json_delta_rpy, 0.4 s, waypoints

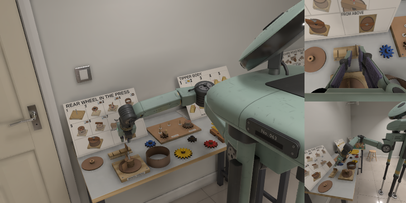R 779 280 100, 59 -4 -81, -7 -100 0, 18. Base. Camera -300 536 743, 86 -34 -38, -40 -91 -8

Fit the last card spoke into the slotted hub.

{"arm": {"position": {"x": 17.3, "y": -7.8, "z": -54.8}, "rotation": {"roll": 0.0, "pitch": 0.0, "yaw": 6.9}, "grip": 0.00}, "base": {"forward": 0.0, "left": -0.1, "turn_left": 0.0}}
